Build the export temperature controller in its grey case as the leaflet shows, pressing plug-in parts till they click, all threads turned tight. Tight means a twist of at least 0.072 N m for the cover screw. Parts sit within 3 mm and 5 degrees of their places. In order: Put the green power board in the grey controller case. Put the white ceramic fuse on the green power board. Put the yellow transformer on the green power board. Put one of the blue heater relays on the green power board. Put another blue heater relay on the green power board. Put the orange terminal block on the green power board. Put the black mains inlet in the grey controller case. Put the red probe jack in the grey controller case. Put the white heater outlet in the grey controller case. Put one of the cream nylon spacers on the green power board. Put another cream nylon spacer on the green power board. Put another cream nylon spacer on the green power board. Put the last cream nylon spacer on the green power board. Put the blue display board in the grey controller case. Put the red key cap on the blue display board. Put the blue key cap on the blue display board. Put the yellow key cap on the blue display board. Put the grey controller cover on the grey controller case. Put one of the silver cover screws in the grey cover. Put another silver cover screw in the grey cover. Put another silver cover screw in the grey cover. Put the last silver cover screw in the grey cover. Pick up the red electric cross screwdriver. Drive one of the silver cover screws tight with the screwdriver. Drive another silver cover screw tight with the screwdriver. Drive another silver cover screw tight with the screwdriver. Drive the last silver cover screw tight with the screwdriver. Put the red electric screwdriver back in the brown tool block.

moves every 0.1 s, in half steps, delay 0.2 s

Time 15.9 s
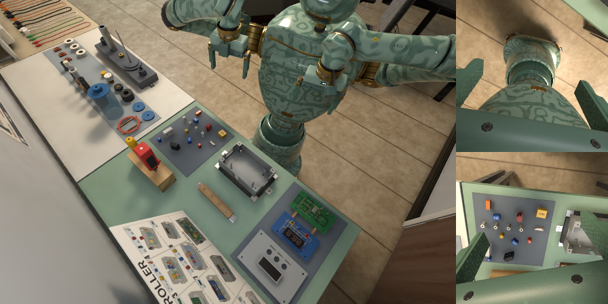C560 R504621402500600500591500458110e456596446 L573629367500600500409500542110e642572347

hold
L501500502 B501501498
B504504493
B509507486
R502498499 B513510479
B517514472
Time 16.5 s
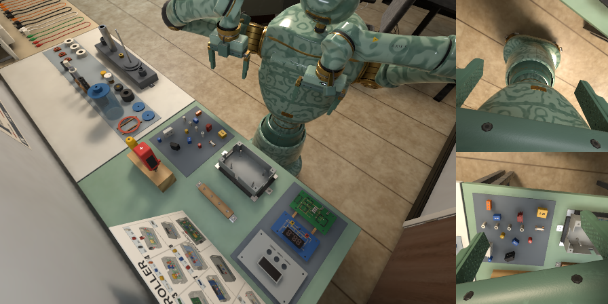C560 R504621402500600500590500456110e457596446 L572629367500600499410500544110e641572345

B520516467
B522517464
B524519461
B525520460
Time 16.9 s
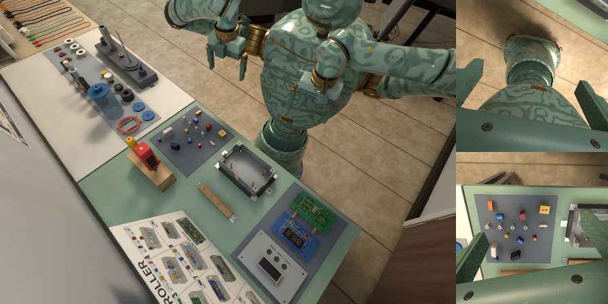C560 R502621401500600500586500449110e459596449 L567629360500600500414500550110e634572333

B525520460
B524519461
B522517464
B520515468
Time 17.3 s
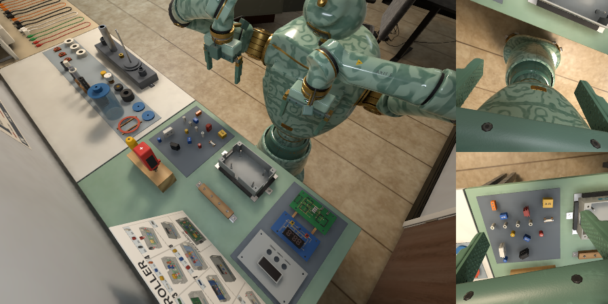C560 R500621398500600500579500439110e462596452 L559629350500600500420500561110e622572315

B517513473
R502500501 B513511479
B508507486
B504503493
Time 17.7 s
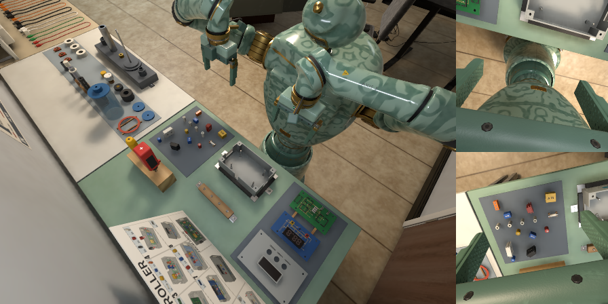C560 R497621397500600500573500432110e465596454 L551629343500600500427500568110e611572302

hold
hold
hold
R496518492496518495460e499510509 L516516480500500500460
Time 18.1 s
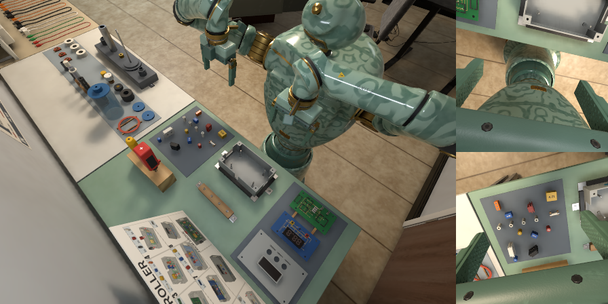C560 R496621397500600500571500430110e466596455 L549629341500600500429500570110e607572299

R488538482492540490460e494526516 L530536455500500500460
R480556472490560486460e487552513 L543554433500500500460
R475570466491574482460 L555564419500500500460
R472576462492580476460 L561570413500500500460
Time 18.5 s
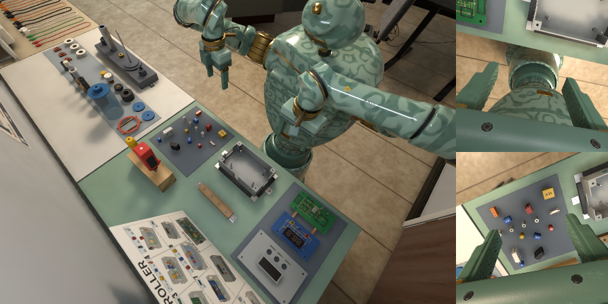C560 R494627394504600496555494417069e465599456 L553634335499600500429500570068e611575295

R472578462493582474486 L560572410
R471578464496582471500 L560572410
R471576464497582469500 L559572412
R473574465502578468500 L556574417
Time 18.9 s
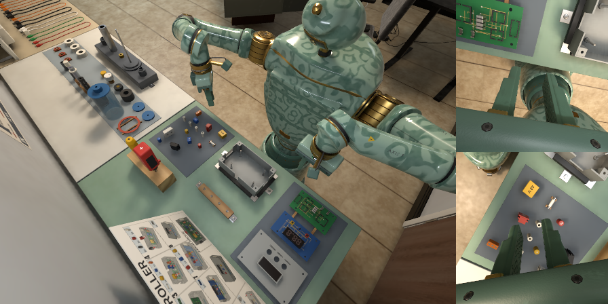C560 R488644386517597484494485401024e462614460 L566651315499600500429499570028e629591284

R475570466503572466500 L550578425
R479554474503556473500 L535582449
R485538483502538482500 L519578472
R491518492499520490500 L508554488
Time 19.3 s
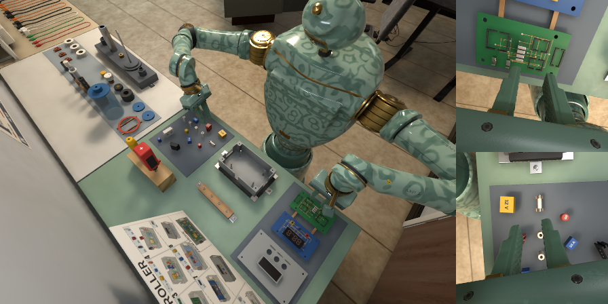C560 R482658379528592474444493418024e463625463 L577665299499600501429499570028e647608282

L504530498
R500498500499500502500 L502510501
L500502500
hold
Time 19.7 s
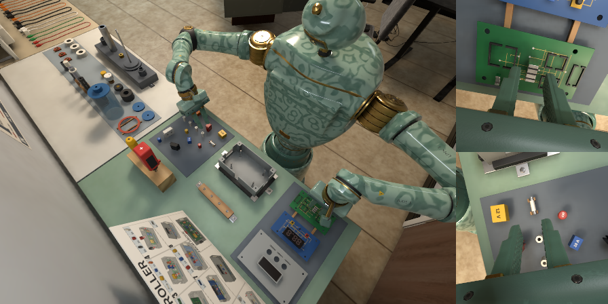C560 R480663376531590469429500429024e463628464 L579678295500600500429500570028e650615282

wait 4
R502498501 L500498500
hold
hold
hold
L502520501
L502538501
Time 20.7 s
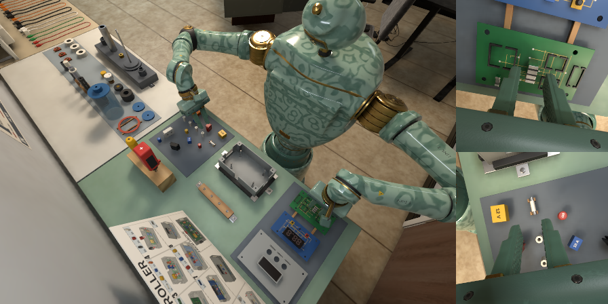C560 R480663376531590469430500429024e463628464 L579678295500600500429500570028e650615282

L500528500
L500510500
L502502501
hold
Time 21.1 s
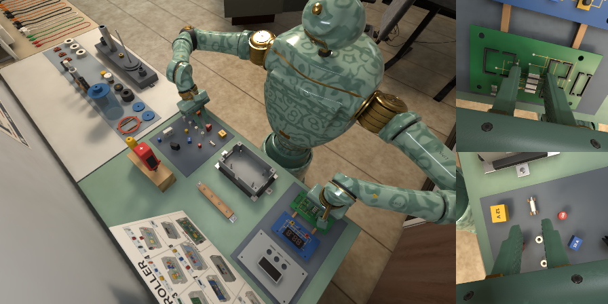C560 R480663376531590469430500429024e463628464 L579684295500600500429500570028e649617282

L500500500498500499500
L500500500498500499472
hold
L502498501
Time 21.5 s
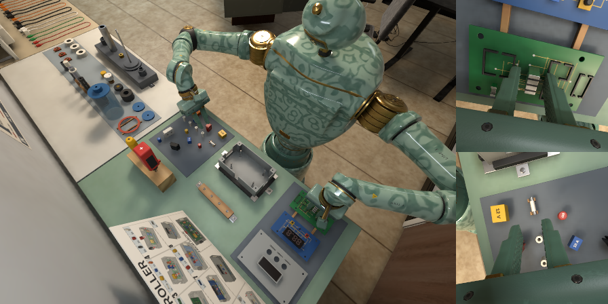C560 R480663376531590469430500429024e463628464 L579684295500600499429501570028e649617282

hold
hold
hold
L500464500
L496428502
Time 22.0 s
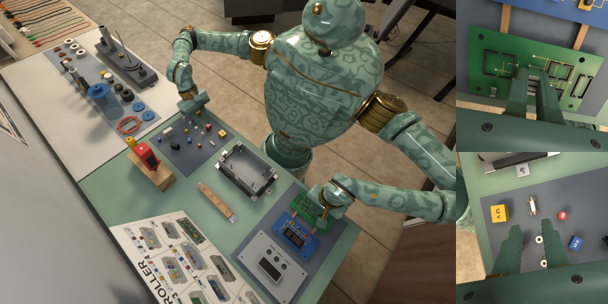C560 R480663376531590469430500429024e463628464 L579684295500600499429501570011e649617282

R501498503 L475414519
L447418539
L419448556
L401482568
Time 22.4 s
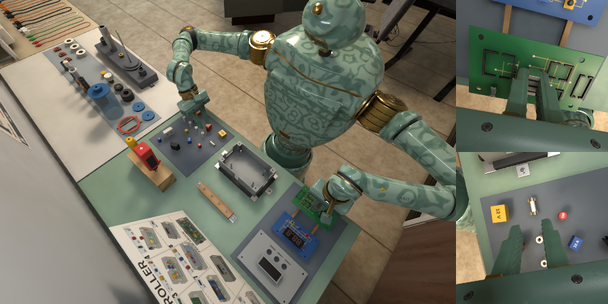C560 R480663376531590469430500429024e463628464 L578674296500600499429501570011e647612282

L394498576
L394500576
L394498576502500504500
L394498576
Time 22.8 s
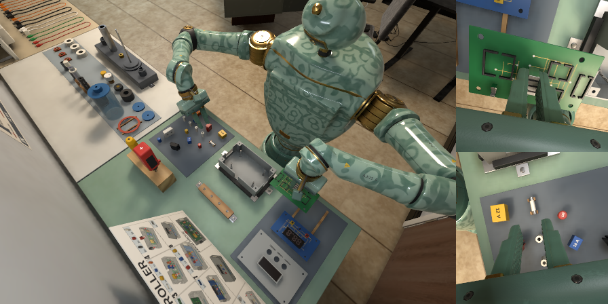C560 R480663376531590469430500429024e463628464 L557665311501600499429502570011e620601280

L394500576
L399504572
L424518555
L453530534
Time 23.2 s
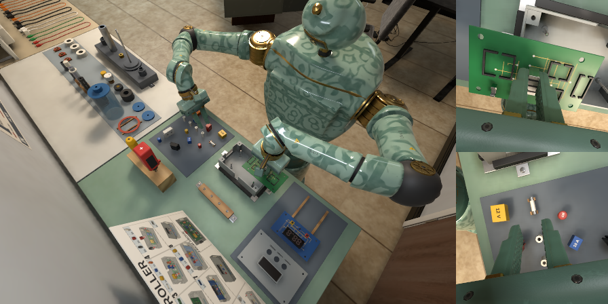C560 R480663376530590469430500429024e463628464 L533665328501600499429501570011e592598289

L478524514
L493512503
hold
hold
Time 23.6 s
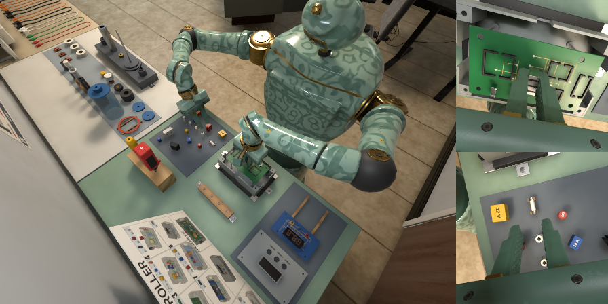C560 R480663376531590469430500429024e463628464 L521670336500600499429501570011e579600296

hold
L503502499
L503506499
L500508500
L500510500
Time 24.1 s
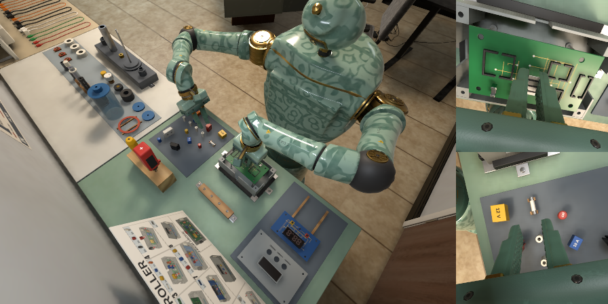C560 R480663376531590469430500429024e463628464 L521671336500600500429500570011e579601295

L503510499
L503510499
L502510501
L501510503
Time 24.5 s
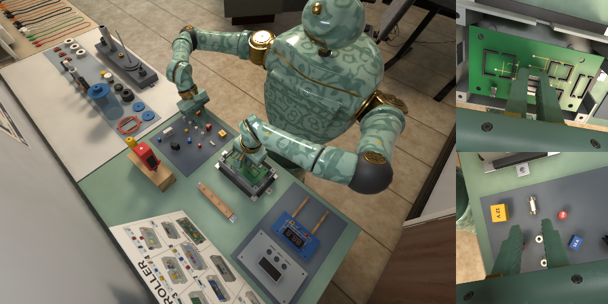C560 R480663376531590469430500429024e463628464 L521673336500600500429500570011e579602295

L502510501
L500510500
L500510500
L502510501
